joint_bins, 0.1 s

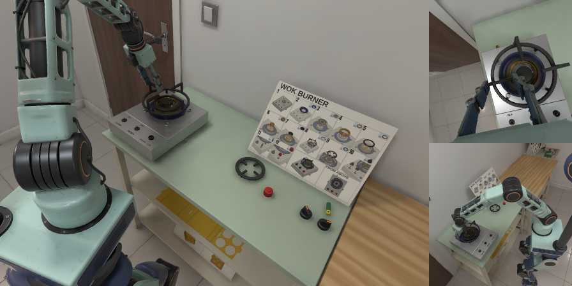R joints -30 37 -19 91 2 39 35, 625 129 178, 29 -10 -95, -34 -94 -1, 62. Torso joints 376. Base. Camera -206 -373 739, 71 19 -68, 32 -95 7

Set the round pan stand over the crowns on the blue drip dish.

128 128 128 128 128 128 128 97 128 128 128 128
